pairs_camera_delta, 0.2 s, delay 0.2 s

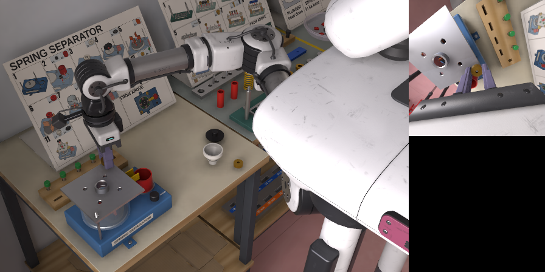R -225 53 1216, -1 75 67, -48 -59 65, 23. Base. Camera 989, 0 -75 -67

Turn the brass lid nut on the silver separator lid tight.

position x=+0 y=+0 z=+0 rotation rx=-0.8 ry=+37.7 rz=+33.6 grip=-8 | base forward=+0 left=+0 turn_left=+0.0
